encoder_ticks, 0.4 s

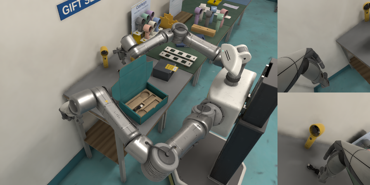R joints 103 25 -79 80 69 -100 107, 730 31 79, 0 -1 -100, 83 -56 0, 14, tips 16 30 122, 18 72 124, 7 47 80, -11 43 72. L joints 81 107 -62 100 101 -69 16, 561 588 172, 0 0 -100, -100 0 0, 6, tips 17 -35 123, 18 -67 124, 7 -47 80, -11 -44 71. Torso joints 445. Base. Camera -10 926 963, 39 -58 -71, -83 -56 0
3217,2332,1151,2964,2839,908,3269,14,16,30,122,18,72,124,7,47,80,-11,43,72,2968,3269,1343,3188,3197,1266,2230,6,17,-35,123,18,-67,124,7,-47,80,-11,-44,71,445,0,0,2048

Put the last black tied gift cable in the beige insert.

3186,2327,1143,2980,2816,922,3298,14,16,30,122,17,72,124,6,47,80,-11,43,72,2968,3269,1343,3188,3197,1265,2230,6,17,-35,123,18,-66,124,7,-47,80,-11,-44,72,445,0,0,2048
